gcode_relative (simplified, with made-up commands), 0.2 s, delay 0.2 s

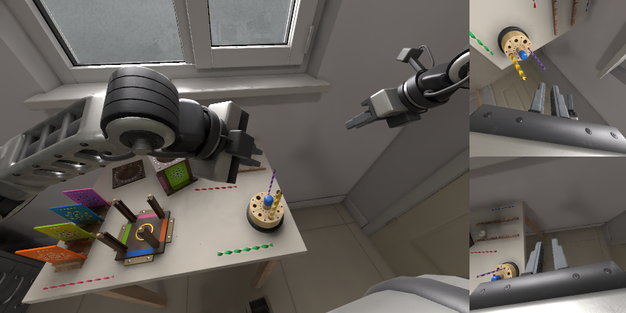R 390 -421 255, 57 -1 -82, -2 -100 0, 18. L 331 -116 259, 25 -69 -68, 67 -38 64, 13. Base. Camera 120 -21 472, 71 -18 -68, -25 -97 0

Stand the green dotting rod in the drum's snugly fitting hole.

T2 G91 G1 X-0.1 Y0.2 Z0.0 A-3.9 B15.5 C14.3 S12.9
